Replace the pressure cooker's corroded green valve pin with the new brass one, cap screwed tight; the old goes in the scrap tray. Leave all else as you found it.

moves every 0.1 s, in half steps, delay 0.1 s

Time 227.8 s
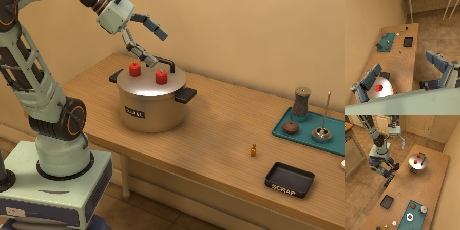C533 R494638540576565491483505402138e415581464

hold
Re511500496
Re528498492
Re540498490
Re545498489
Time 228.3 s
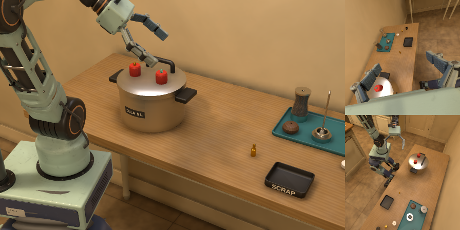C533 R494638540576565491483506402138e418581464

Re543500490
Re544500492
Re545502494
Re545502494
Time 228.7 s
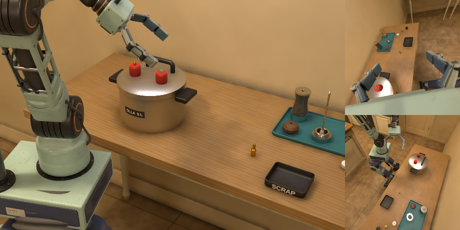C533 R494639540576565491483506402138e427581461

R500498500e545502497
R500500500500502500460e540500501
R502504508501510502460e523490526
R506508517503522505460
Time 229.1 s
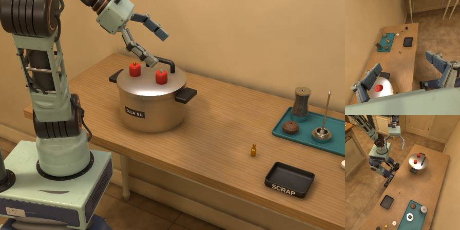C533 R494639540575565490482506402132e436581461

R510516532506540510460
R513522541510554513460e491464629
R515526549514564512460e497474644
R516528554518570510465
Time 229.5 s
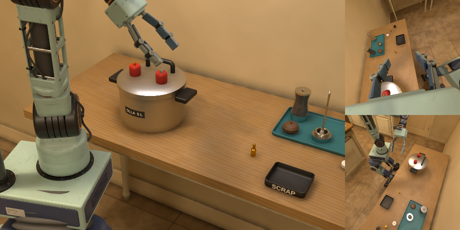C533 R497642548563572471451508413077e435575480

R518530557522574510500
R519530559523576507500
R519530559525576503500
R517530560526576501500
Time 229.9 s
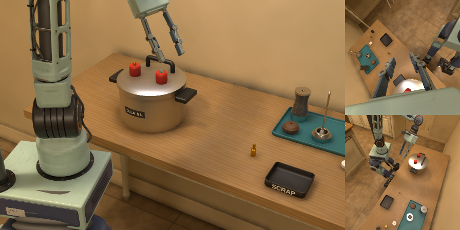C533 R500649560536581454411514456050e434574513

R515530561527576498500
R516530562526576494500
R517528560525576492500
R516528558526576489500
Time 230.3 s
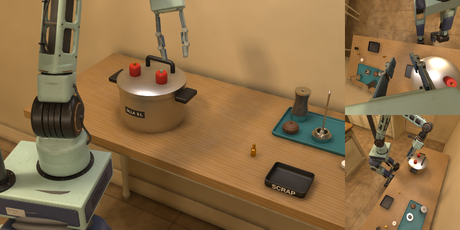C533 R504655574512590457403519514050e439581535

R514528559525578487500
R512526558522576487500
R513526557521574485500
R511524557520574483500
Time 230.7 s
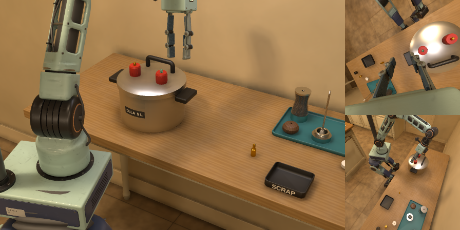C533 R507661586499596470429520568050e444588546

R511524557519576482500
R508522556518576483500
R502520555519576484500
R497516553519576484500e476506514
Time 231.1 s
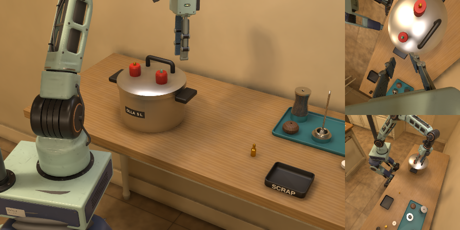C533 R509666599498599485480515597050e445591551

R478508546519574484500
R461498535518570487500
R453488514516572492500
R459488501512570497500
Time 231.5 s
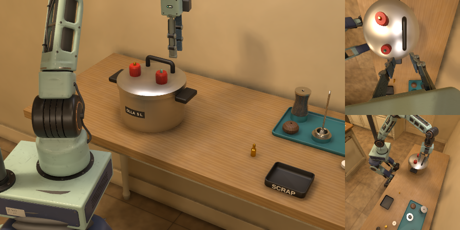C533 R503667607503600498534501594050e438590551

R473492498507546500500
hold
R500500500498502501500
hold
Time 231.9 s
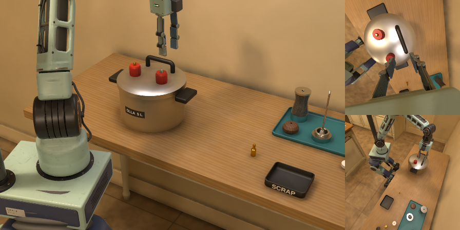C533 R499666607504600502559496581050e432587547

hold
R491498493503532501500
R482496490504566502500
R480496486502578503500
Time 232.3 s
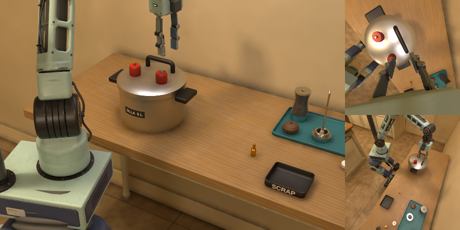C533 R497665607503600502571497571050e431587547

R485498483500580504500e474502504
R489500481500582504500e474506506
R490500483499582503500
R491502482498580501500
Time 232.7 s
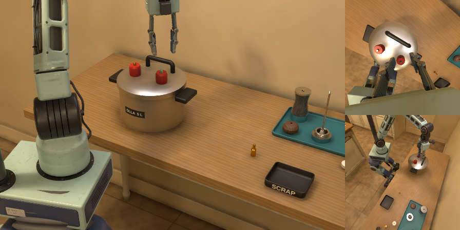C533 R494665603501600502598499517050e426587547

R492504484498576501500
R492506484498574501500
R494508485498564501500
R497506490500544500500
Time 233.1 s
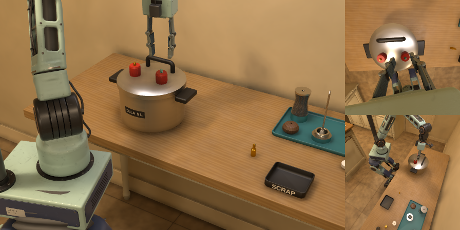C533 R492666599501600500593500463050e421589548

R499504494500524500500
R498502497500514500500
R498504497498512501500
R500504496498512501500
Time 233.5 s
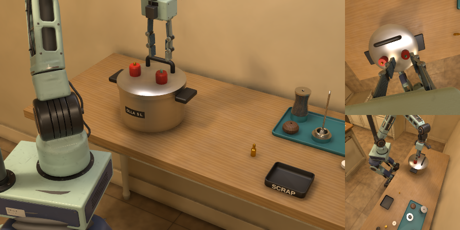C533 R492667598500600500584500446050e419590549

R501504497500512500500
R499506498500512500500
R498508497500512500500
R499512498500512500500
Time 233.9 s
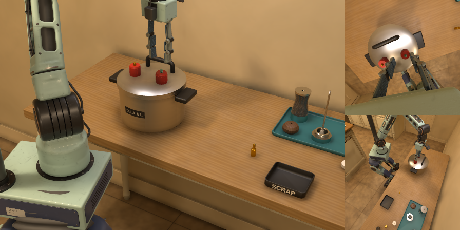C533 R492668597500600500579500438050e418591550

R499512498500510500500
R500508500
R500504500500502500500
hold
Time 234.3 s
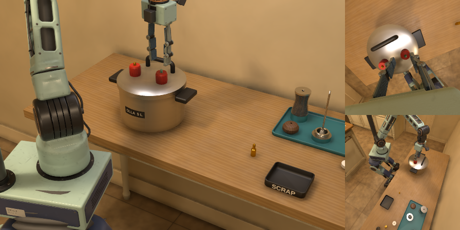C533 R492670597500600500575500434050e417591551

hold
hold
R502516492
R505534485
R505546485
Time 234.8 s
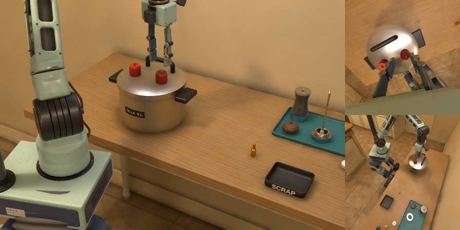C533 R492672596500600500575500434050e417591551

R504552491
R502546496
R502532499
R499516498
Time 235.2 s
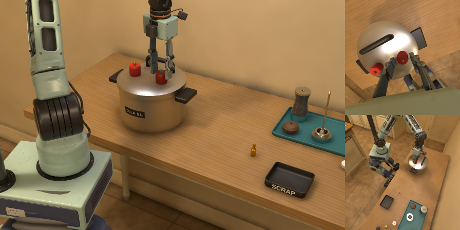C533 R493682594500600500575500434050e418593553

hold
hold
hold
R500500500500500500460
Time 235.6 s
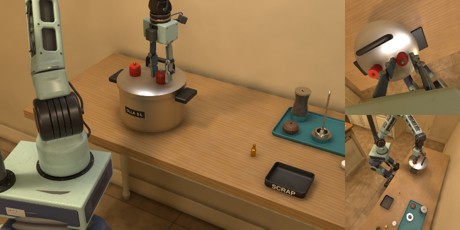C533 R493684594500600500575500434050e418593554

R500500500500500500460
R500500500500500500460
R500500500500500500460
R502500499
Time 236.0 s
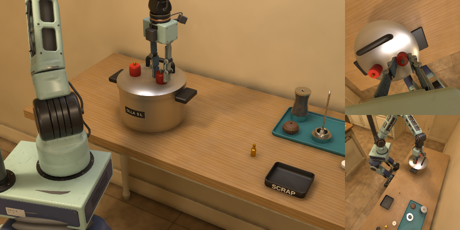C533 R492684594500600500575500434036e418593554

hold
R502500499500498500500
R502500499500484500500
R502500499500464500500
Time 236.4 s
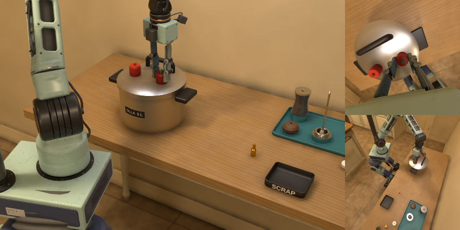C533 R492684594500600500576500435036e418593554

R502500499500428500500e516484484
R502500499500398500500
R502500499500384500500
R500500500500380500500
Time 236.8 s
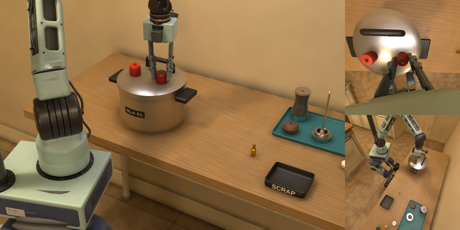C533 R493684594500600500599500487036e421590550

R500500500500380500500
R500500500500384500500
R500500500498380501500
R500500500499382503500
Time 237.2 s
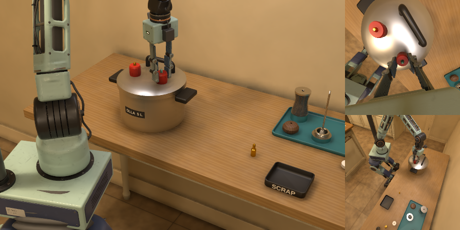C533 R493684594500600500572500569036e428585542

R499500498501380502500
R499502498501380502500
R499502498498384501500e517496490
R497502499498380501500
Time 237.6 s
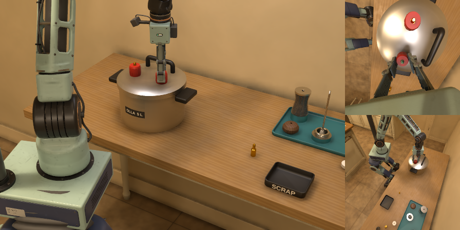C533 R493684595501600500491500600036e434582537

R497502499499382503500
R499502498499382503500
R499502498498382501500
R499502498498380501500
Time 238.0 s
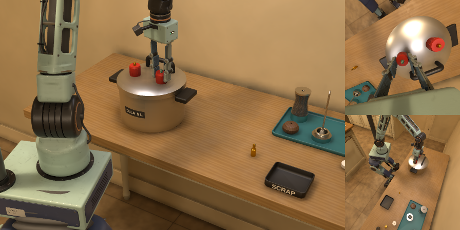C533 R493683595500600500418500557036e438581534

R499502498499382503500
R499502498498382501500
R499502498498382501500e507500496
R499502498499382503500
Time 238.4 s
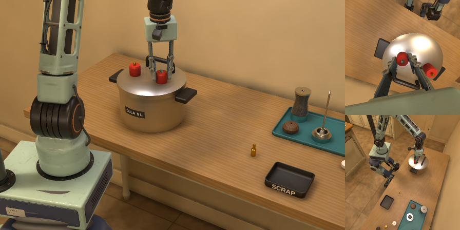C533 R493683595501600500404501472036e441580532

R499502498499382503500
R499502498499382503500
R499502498499380503500
R499502498498382501500
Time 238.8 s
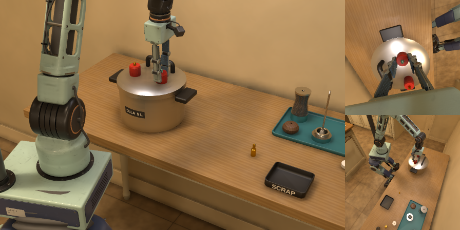C533 R493683595500600500461500408036e443580530

R499502498500380500500
R497502499499388503500
R498502501498422501500
R498502501500456500500
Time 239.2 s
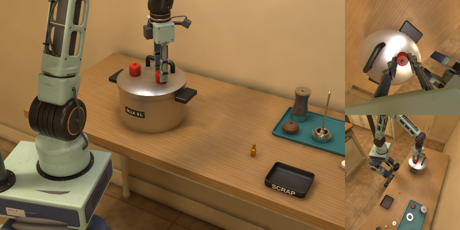C533 R493683594500600500542500409036e446580528

R498502501500472500500
R498502501500474500500
R498502501500476500500
R498502501500476500500
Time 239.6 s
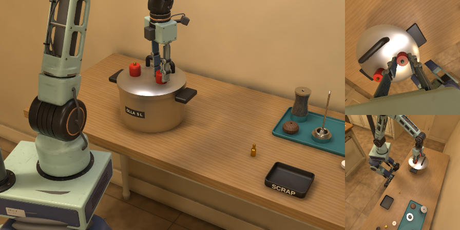C533 R493683594500600500562500421036e447580528

R498502501500476500500
R498502501500476500500
R497504499499476503500e525500487
R498502501501482502500e534500479
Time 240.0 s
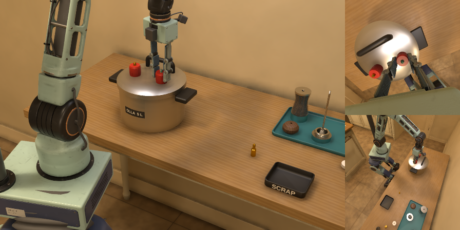C533 R493683594500600500575500434036e447580528

R498502501501492502500
hold
hold
R498502501500500500512
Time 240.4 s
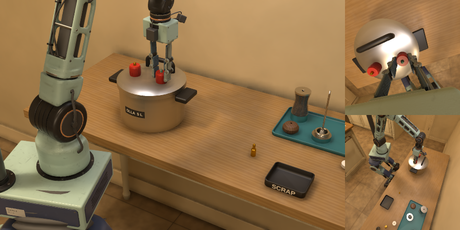C533 R493683594500600500579500439036e451580525

hold
hold
hold
R500500500
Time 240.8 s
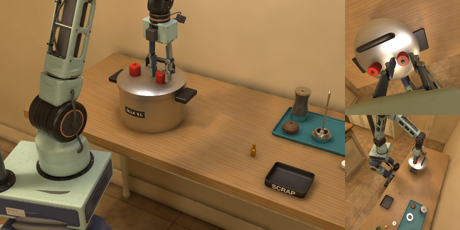C533 R493683594500600500579500439048e451580525

hold
R500500500500526500500
R500500500500570500500
R500500500500602500500
R500500500498614501500
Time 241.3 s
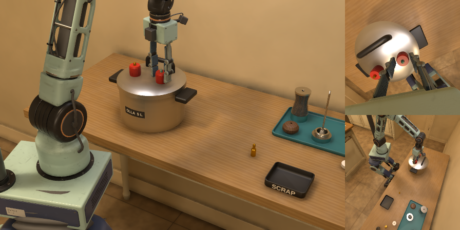C533 R493684594500600500563500422048e451580525

R500500500498614501500
R500500500499616498500
R500500500499614498500
R500500500500614500500
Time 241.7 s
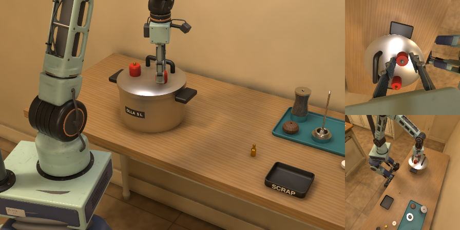C533 R493684594500600500484500401048e449580527

R500500500500612500500
R500500500499616498500
R500500500497614499500
R500500500498612501500
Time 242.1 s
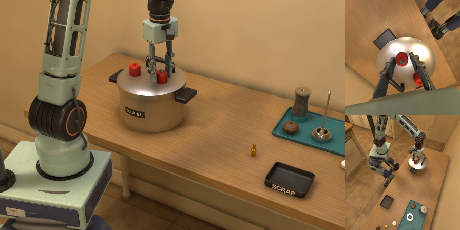C533 R493683594500600500415500448048e447580528

R500500500500612500500
R500500500500612500500
R500500500499612498500
R501500502499614498500
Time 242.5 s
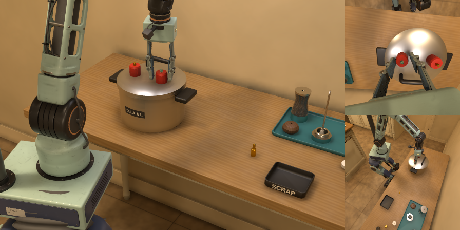C533 R492683594500600500404500528048e445580529

R498500501500612500500
R500500500500614500500
R500500500500616500500
R500500500500612500500
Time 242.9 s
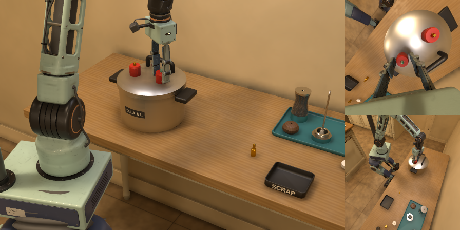C533 R493683594500600500458500591048e443580531

R502500499499614498500
R500500500499614498500
R498500501500612500500
R500500500500616500500
